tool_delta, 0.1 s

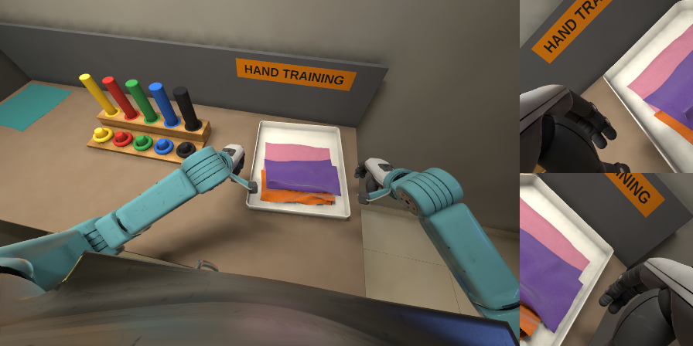R 287 495 276, 1 100 7, 13 -7 99, 54, tips 15 11 124, 21 80 126, 4 81 126. L -65 489 318, 1 100 8, -14 8 -99, 30, tips 15 -24 125, 21 -69 125, 4 -69 125. Base. Head 9 57. Camera 1412, 0 84 54, 100 0 0

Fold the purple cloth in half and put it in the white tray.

R514526513502500495496t501508499i500496499m500498500 L500500500500500500501t500500500i500500500m500501500 B500500500 E499500
